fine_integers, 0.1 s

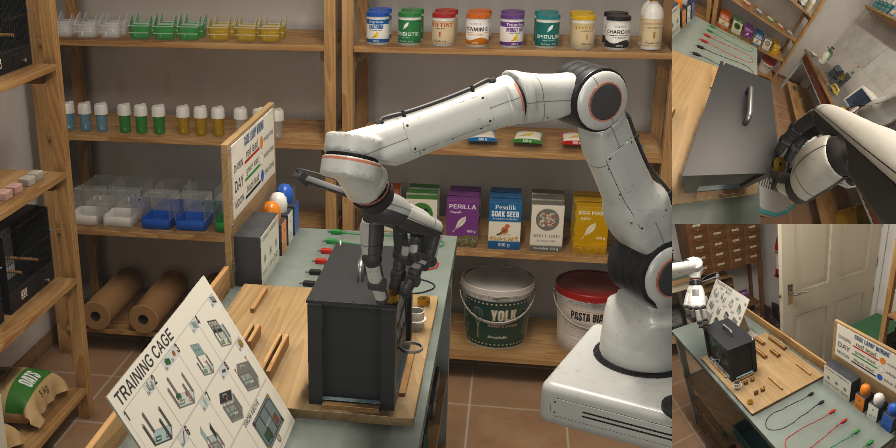R 401 329 244, 0 0 -100, -14 -99 0, 28, tips 22 42 176, 34 92 178, 9 89 177, -15 61 80, -31 59 72. Base. Camera -323 1701 889, 49 -81 -32, -86 -52 -1
40127,32878,24371,-31333,2248,-37,2769,2221,4157,17588,3365,9210,17823,879,8902,17661,-1461,6085,7971,-3111,5919,7219,0,0,0

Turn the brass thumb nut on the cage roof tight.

40188,32904,24477,-31358,-1991,-21,2811,2239,4112,17578,3364,9166,17823,878,9026,17711,-1361,5935,8371,-3111,5719,7719,-3,1,1
